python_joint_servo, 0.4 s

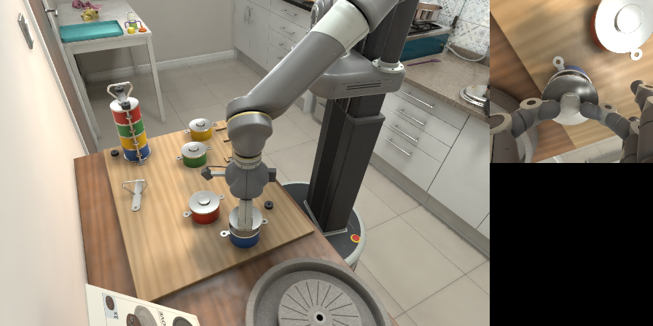R joints -83 59 -47 99 42 57 99, 436 420 100, 1 0 -100, -27 -96 0, 25, tips 0 -27 158, 30 95 176, 0 21 161, -30 103 173. Torso joints 856. Base. Camera 569 918 701, -19 -74 -64, -97 24 1
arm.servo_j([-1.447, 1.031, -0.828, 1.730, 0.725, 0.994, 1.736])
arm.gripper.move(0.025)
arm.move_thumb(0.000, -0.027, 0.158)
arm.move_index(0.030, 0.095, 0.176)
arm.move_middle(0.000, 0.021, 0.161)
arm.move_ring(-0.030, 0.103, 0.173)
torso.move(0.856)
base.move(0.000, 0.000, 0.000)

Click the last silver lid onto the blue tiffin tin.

arm.servo_j([-1.443, 1.057, -0.822, 1.716, 0.732, 0.984, 1.745])
arm.gripper.move(0.010)
arm.move_thumb(0.000, -0.022, 0.156)
arm.move_index(0.030, 0.095, 0.177)
arm.move_middle(0.000, 0.014, 0.157)
arm.move_ring(-0.030, 0.108, 0.170)
